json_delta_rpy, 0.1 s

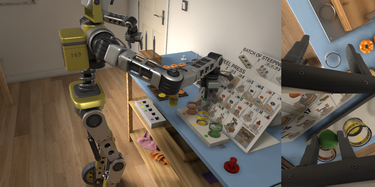R 500 -343 113, -1 0 -100, -37 -93 0, 35. L 383 367 170, 26 32 -91, 78 -62 0, 72. Base. Camera -163 -1164 716, 31 81 -49, 93 -35 0

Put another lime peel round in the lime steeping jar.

{"right": {"position": {"x": -4.5, "y": -22.0, "z": -1.2}, "rotation": {"roll": 0.0, "pitch": -0.2, "yaw": -2.2}, "grip": 0.31}}
